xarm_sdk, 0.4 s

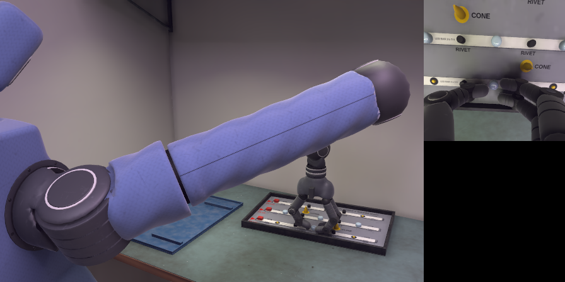R 801 -451 18, 0 0 -100, -4 -100 0, 17, tips 0 -22 159, 15 19 161, -15 17 160. Base. Camera -411 -719 635, 86 44 -26, 44 -90 -3
arm.set_servo_cartesian([800.9, -451.1, 17.8, -179.9, 0.1, -2.0])
arm.set_gripper_position(97)
arm.move_thumb(0.0, -22.0, 159.2)
arm.move_index(15.2, 19.0, 160.6)
arm.move_middle(-15.2, 17.0, 159.9)
base.move(0.0, 0.0, 0.0)

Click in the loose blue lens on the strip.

arm.set_servo_cartesian([801.4, -452.2, 24.8, -179.8, 0.1, -2.0])
arm.set_gripper_position(94)
arm.move_thumb(0.0, -20.5, 158.2)
arm.move_index(15.2, 19.5, 160.5)
arm.move_middle(-15.2, 19.0, 159.9)
